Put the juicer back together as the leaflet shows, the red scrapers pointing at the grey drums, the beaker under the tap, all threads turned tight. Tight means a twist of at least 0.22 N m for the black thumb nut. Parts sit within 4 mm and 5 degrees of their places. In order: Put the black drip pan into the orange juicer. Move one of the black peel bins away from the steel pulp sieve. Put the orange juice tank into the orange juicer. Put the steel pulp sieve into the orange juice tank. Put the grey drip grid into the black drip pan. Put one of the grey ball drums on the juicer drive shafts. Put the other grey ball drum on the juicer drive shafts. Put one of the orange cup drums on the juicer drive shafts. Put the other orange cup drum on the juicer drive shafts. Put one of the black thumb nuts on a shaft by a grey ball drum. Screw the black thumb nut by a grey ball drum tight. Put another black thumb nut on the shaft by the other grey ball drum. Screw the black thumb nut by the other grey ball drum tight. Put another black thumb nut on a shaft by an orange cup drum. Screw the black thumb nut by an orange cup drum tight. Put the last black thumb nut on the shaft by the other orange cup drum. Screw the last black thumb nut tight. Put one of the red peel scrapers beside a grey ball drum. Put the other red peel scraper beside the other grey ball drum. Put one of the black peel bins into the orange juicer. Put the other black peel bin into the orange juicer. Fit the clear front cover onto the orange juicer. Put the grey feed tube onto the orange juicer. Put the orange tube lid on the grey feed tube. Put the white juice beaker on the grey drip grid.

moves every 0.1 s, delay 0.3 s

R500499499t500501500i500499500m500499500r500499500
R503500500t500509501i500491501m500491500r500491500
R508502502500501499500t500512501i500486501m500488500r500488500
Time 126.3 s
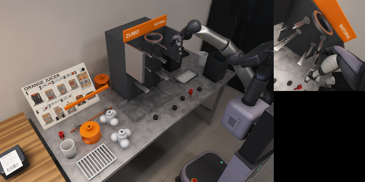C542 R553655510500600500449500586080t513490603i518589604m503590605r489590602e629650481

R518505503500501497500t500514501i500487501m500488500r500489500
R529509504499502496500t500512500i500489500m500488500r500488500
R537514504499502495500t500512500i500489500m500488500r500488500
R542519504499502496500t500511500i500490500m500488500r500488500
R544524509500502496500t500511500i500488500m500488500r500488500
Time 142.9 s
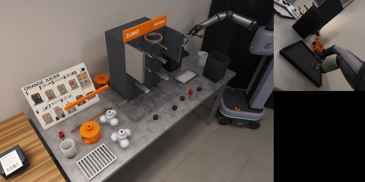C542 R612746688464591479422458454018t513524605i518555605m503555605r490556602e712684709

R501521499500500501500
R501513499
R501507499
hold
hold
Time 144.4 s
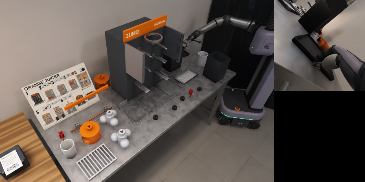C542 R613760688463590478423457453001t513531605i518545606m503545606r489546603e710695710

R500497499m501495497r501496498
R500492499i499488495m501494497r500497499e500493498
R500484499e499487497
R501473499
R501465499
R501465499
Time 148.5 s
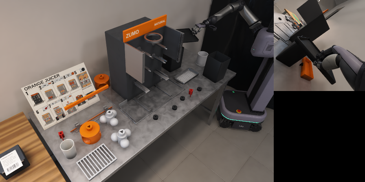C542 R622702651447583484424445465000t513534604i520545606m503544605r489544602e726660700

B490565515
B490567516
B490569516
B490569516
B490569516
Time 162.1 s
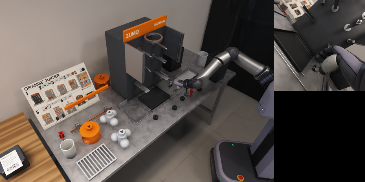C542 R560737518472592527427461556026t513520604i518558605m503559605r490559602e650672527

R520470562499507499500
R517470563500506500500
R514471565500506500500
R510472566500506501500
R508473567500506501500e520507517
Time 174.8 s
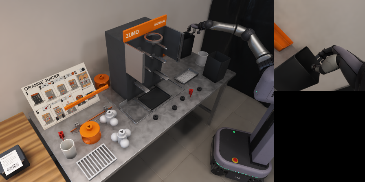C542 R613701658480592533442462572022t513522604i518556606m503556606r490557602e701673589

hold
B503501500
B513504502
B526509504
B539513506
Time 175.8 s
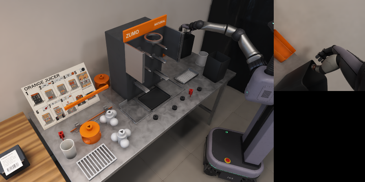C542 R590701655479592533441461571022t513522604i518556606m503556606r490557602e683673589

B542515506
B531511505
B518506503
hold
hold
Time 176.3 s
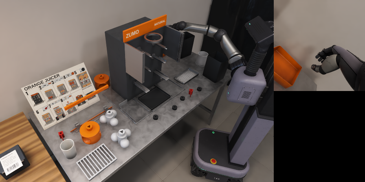C542 R557701652479592532439462569022t513522604i518556606m503556606r490557602e651673588

hold
hold
hold
hold
hold
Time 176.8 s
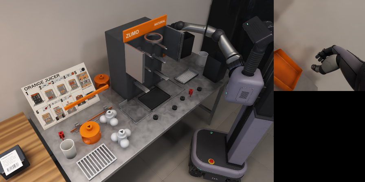C542 R554700652478592532439461569022t513522604i518556606m503556606r490557602e645673587

R498507498501501499500
R493517496503502497500
R487534493506504494500
R483548491508506491500
R481558488510507490500
R481562487512507490500
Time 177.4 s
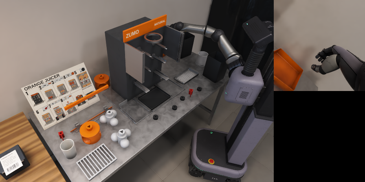C542 R553703651479592533439461569022t513522604i518556606m503556606r490557602e644673587

R483562485512506492500
R486559485512505493500
R490548486510504495500
R494535489508503497500
R497520493
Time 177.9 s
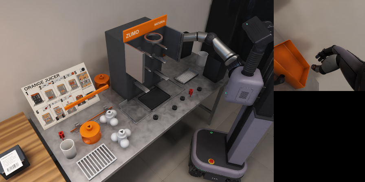C542 R546725648495588547440460569022t513522604i518556606m503556606r490557602e631678582

hold
hold
hold
hold
R500505499
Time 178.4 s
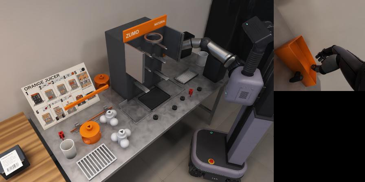C542 R544739644501583555441456568022t513522604i518556606m503556606r490557602e623684579

R500513499500500499500
R500526498
R500535498500499499500
R500535498
R500529499
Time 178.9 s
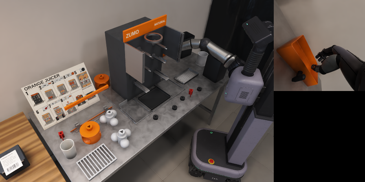C542 R543742644501583555441456568022t513522604i518556606m503556606r490557602e622685579

R501520499
R501513499
hold
hold
hold
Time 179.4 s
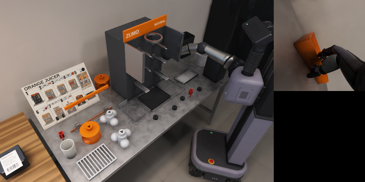C542 R543754644502583555440457567022t513522604i518556606m503556606r490557602e619693577

Rt500503500i500495500m500495500r500496500
Rt500504500i500494500m500494500r500495500
Ri500494500m500494500r500495500
Rt500504500i500494499m500494499r500495500
Rt500504501i500494500m500494500r500495500
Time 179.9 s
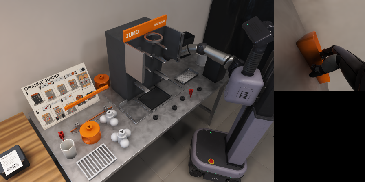C542 R543756644501583555440457567018t513523604i518554606m503554606r490555602e619694577

Rt500504500i500495500m500495500r500499500
Rt500505500i500495500m500495500
Rt500506500i500496500m500497500
Rt500502499i499498499m501498499r500499500
Rt501509497i499494498m501496498r500498499
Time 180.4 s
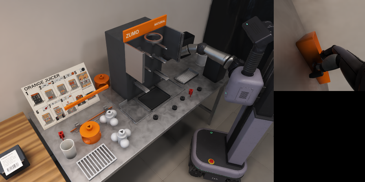C542 R543756644501583555440457567004t513529605i518545606m503546606r490550603e619694577

Rt502516493i499489495m501495497r500497499
Rt503522491i499490495m500495497r500497499
Ri499493496
R500493500i499497497
R500486500
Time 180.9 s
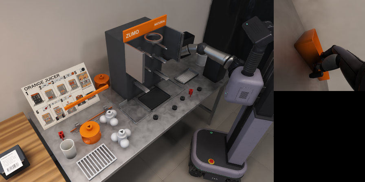C542 R543756644502584555440457567000t511529605i518540605m504544605r490549602e619694577

R500474499t505521492i500495497m501494497r500496499
R501466499t504518492i500492496m501493496
R501465499
R501472499
hold
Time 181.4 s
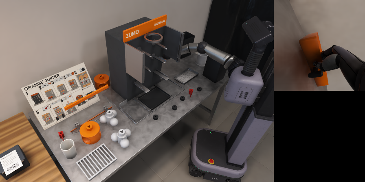C542 R543751644502584555440457567000t513533604i518543605m503544605r489548602e619692578

R500491498
hold
Rt501517494r501497499
hold
hold
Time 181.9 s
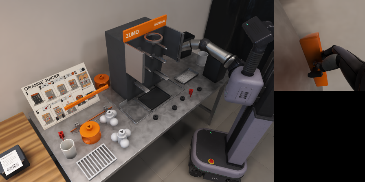C542 R543743644502584555440457567000t513532603i518543605m504544605r489547602e622686578

hold
hold
B497507498
B493518493
B489531489
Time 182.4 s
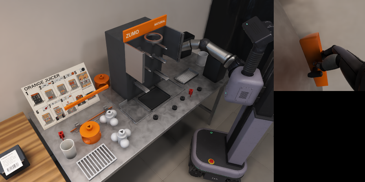C542 R543743644502584555440457567000t513532604i518543605m504544605r490547602e622686578

B485542485
B482551482
B480556479
B479559478
B479559478
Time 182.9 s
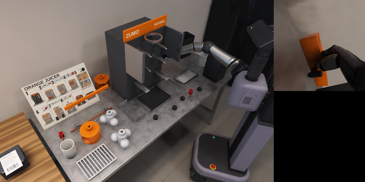C542 R550743633504584555442457569000t513532604i518543605m504544605r490547602e625686567

B480555480
B482549482
B486540485
B490529489
B494516494
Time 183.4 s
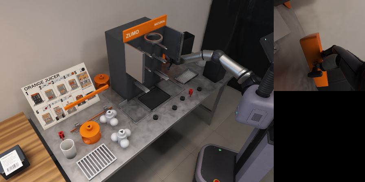C542 R564743610508583554448457574000t513532604i518543605m504544605r490547602e634686538

hold
hold
hold
hold
hold
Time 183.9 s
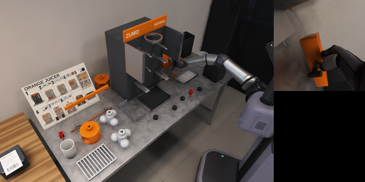C542 R568743601509584554450457575000t513532604i518543605m504544605r490547602e636686525

hold
hold
R502492493502501500500
R505485485503502499500
R510475471505503499500
R515468459506505498500
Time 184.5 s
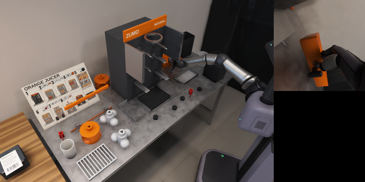C542 R568743602509584554450457575000t513532604i518543605m504544605r490547602e636686525

R518464450507505498500
R521464444507504498500
R521466441507503498500r500497498
R522468439506502498500
R521471437505502498500
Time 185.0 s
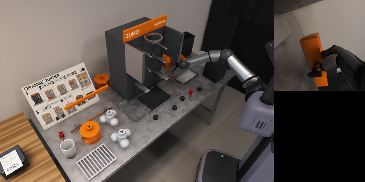C542 R572735591513580558452453575000t513532604i518543605m504544605r490547602e641675524

R519473435505501498500e514472486
R517476434505500498500e510475484
R515478433504499499500
R512480432504498499500
R509481430503498499500
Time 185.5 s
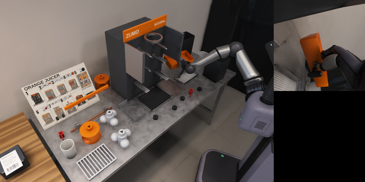C542 R580722567516575564453449572000t513532604i518543605m504544605r490546601e648660519

R504483430502497499500
R500485430502496498500
R494488430501495498500
R489489430500494498500
R482491431499494498500e475495472
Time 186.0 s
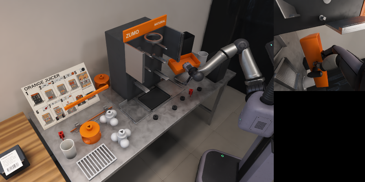C542 R584714540515572568451446568000t513532604i518543605m504544605r490546601e649651511

R475493434498493498500
R468495438497493498500
R461496442496492498500
R455497447495492497500
R450498452494492496500
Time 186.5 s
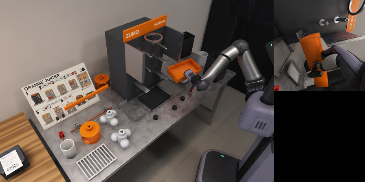C542 R579710513511572569444447564000t513532604i518543605m504544605r490546601e641647499

R447499460493492496500t500517493i498492497m500493497
R446499466492492496500
R455499476493493497500
R466499484494495498500
R480498492
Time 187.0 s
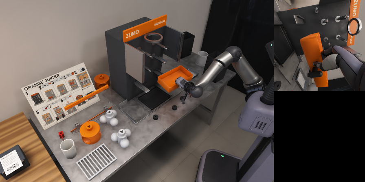C542 R560710492508576564436455562000t513532604i518543605m503544605r490546601e628651488

hold
hold
Ri500491496m501493496r500498499
hold
hold
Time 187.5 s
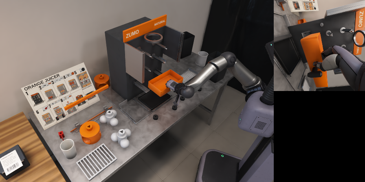C542 R547710485507581558430462561000t513532604i517543605m503544605r490546601e622657483

R496499505
R489500512500499499500
R479502523
R471503532499499498500
R466504537499499498500
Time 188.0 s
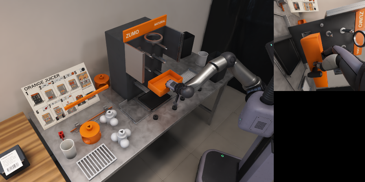C542 R546710486506581558430462561000t513532604i517543605m503544605r489546601e621657484

R465504538499499498500
R471503531500499498500
R479501523
R488500513
hold
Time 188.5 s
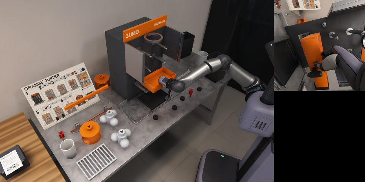C542 R535711498508582557429465561000t513532604i517543605m503544605r489546601e617663486

hold
hold
hold
R500500500
R499502501
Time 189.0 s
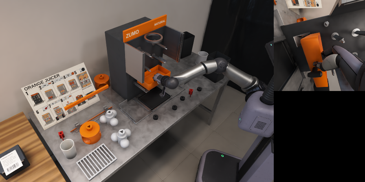C542 R530712504509582557428466560000t513532604i517543605m503544605r489546601e615668486

R497507504501500501500
R495511506t500516493
R493511508
R492508509
R493503508
R495501506
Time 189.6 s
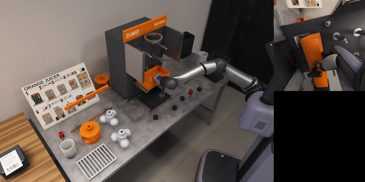C542 R529714505508582557428465560000t513532604i517543605m503544605r489546601e614669486

hold
hold
hold
hold
hold
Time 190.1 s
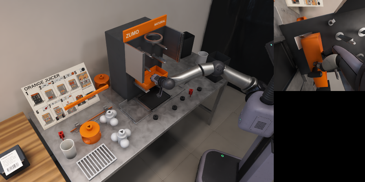C542 R526717509508582557428465560000t512532604i517543605m503544605r489546601e612673486

hold
Rt500508497i500496498m501496498r500499500
Rt500499500i500499500m500499500r500499500
Rt500499500i500501500m500502500r500502500
Rt500498500i500503500m500503500r500503500
Rt500497500i500504500m500504500r500504500
Rt500492500i500510500m500510500r500508500
Rt500491500i500510500m500510500
Rt500495500r500505501
hold
Rr500501501
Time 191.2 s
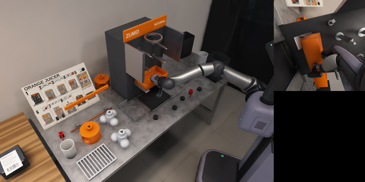C542 R526717509508581558428465560009t512527604i517549605m503549605r489551601e612673486

R501497499r500501500
R501494499
R501488499
R501480499
R506476494
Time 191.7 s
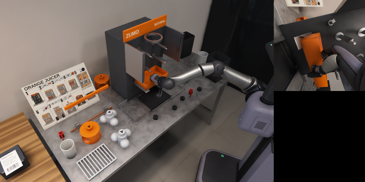C542 R526716509508581558428465560022t512522604i517556605m503557605r489557602e612673486

R513476486
R517481481
R517487482
R512493486
R507497492
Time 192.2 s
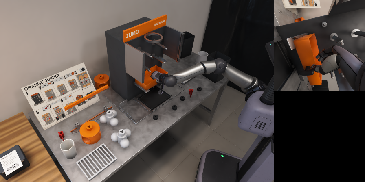C542 R528709506508581558428465560022t512522604i517556605m503557605r489557602e614669486

hold
hold
R501499499
hold
R502499499499500500500t500502500i500499500m500498500r500498500
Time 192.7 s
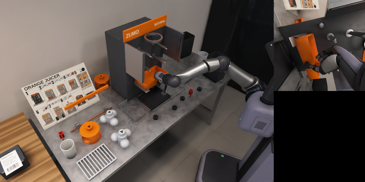C542 R531707502508581558428465560022t512522604i517556605m503557605r489557602e616665486

R507497497495499500500t501504500i500498500
R515496497491497499500t500502500
R530497503485496499500t501505499i500497499m500498499
R544501511480494499500t500499500i501500500m500499500
R554506523478494500500m500501500
R558511532479494502500m500501500
R556517539482495503500
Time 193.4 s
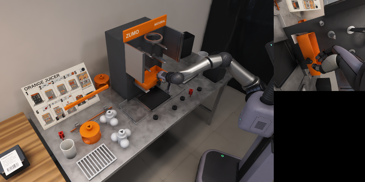C542 R537707502507587549426472561015t513526604i517553605m503554605r489555602e620661491

R553522543485496505500
R549525546488497506500e563522553
R547527548491498507500e562530548
R544529549493499507500
R542531550494500508500
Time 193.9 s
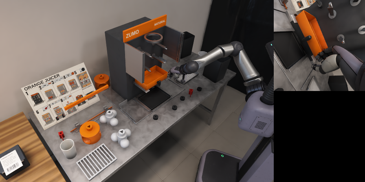C542 R559713516500597525422484561018t513524604i518554605m503555605r489555602e644658515

R540532550496501508500
R538532550497502508500
R538533550499503509500
R538533550501504509500
R541532549503505509500
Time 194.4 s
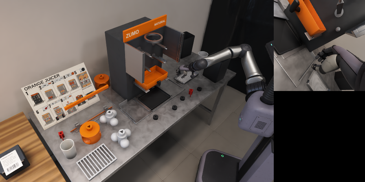C542 R576725536489598516423481562018t513524604i518554605m503555605r489555602e670672532

R543529547504506508500
R545525544506508507500
R545521540507509506500
R539516531506508504500
R530510522505507503500
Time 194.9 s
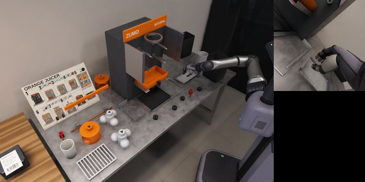C542 R592738557478596519430471565018t513524604i518554605m503555605r489555602e692695536

R518505512
R509502506
hold
hold
hold
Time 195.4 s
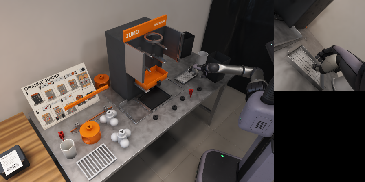C542 R605743568475593528438463569018t513524604i518554605m503555605r489555602e705716529

hold
hold
R499499499
R498499499
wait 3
R500506499
R500515499
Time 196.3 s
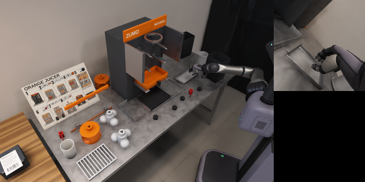C542 R606743568475593528439462569018t513524604i518554605m503555605r489555602e706717529

R501528499
R501536498
R501536498
R500531498
R500522499
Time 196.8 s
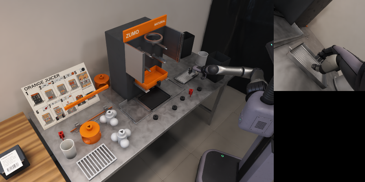C542 R606748568475593528439462569018t513524604i518554605m503555605r489555602e706717528

R500514499
R500507499
hold
hold
Rt500503500i500497500m500496500r500496500
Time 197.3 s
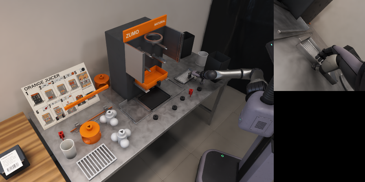C542 R606759568475593528439462569018t513524604i518554605m503555605r489555602e706718528

Rt500504500i500496500r500495500
Rm500496500r500495500
Rt500503500i500496500m500495500r500495500
Rt500503500i500496500r500495500
Rt500503500i500496500m500495500r500495500
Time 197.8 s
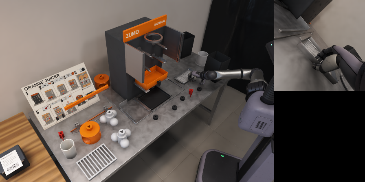C542 R606760568475593528439462569012t513527604i518551605m503551605r489551602e706718528

Rt500503500i500496500m500495500
Rt500503500i500496500m500495500r500500499
Rt500504500i499495500r500501500
Rt501514495i499492497m500496498r501497499
Rt504529484i498484491m501492494r501496498
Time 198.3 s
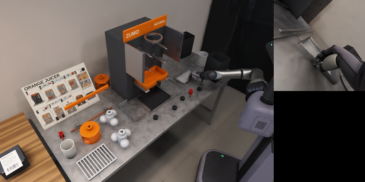C542 R606760568475593528439462569002t513530604i518546605m503545605r489546603e706718528

Rt506538473i498478485m501487491r501494497
R499498500t506536475
R499493499t505535476i497475485m501486492
R499486499m500485492
R500476499r500497499
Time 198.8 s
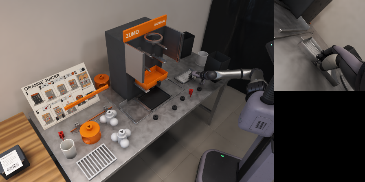C542 R606760568475593528438463569000t514536603i518545605m504544605r490545601e706718528

R500468499
R500468499i498473484m502487492
R500474499
R500484499
hold
